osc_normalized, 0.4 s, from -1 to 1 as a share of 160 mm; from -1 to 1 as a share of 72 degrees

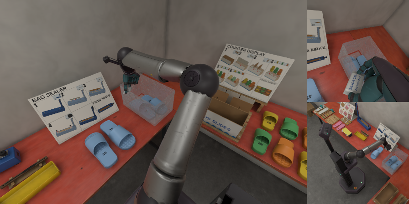R 528 -300 1057, 0 24 -97, 53 -82 -21, 33, tips 15 14 124, 15 80 125, 7 45 63, -10 43 56, -22 42 51. Base. Head -49 42. Camera -3 89 1534, 49 -56 -67, -75 -66 0

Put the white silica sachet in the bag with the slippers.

[-0.173, -0.510, -0.013, -0.031, 0.011, 0.148, 0.63, 0.000, 0.000, 0.000, 0.000, 0.000, 0.000, 0.000, 0.000, 0.000, 0.000, 0.000, 0.000, 0.000, 0.000, 0.000, 0.000, 0.000, 0.000, 0.000, 0.000]
